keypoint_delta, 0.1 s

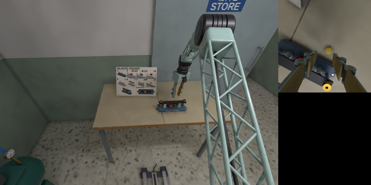R 353 762 912, -1 100 -2, 91 2 41, 51. Camera 1670, 0 63 78, 100 0 0

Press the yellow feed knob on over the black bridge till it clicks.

R508527504502501504502499503
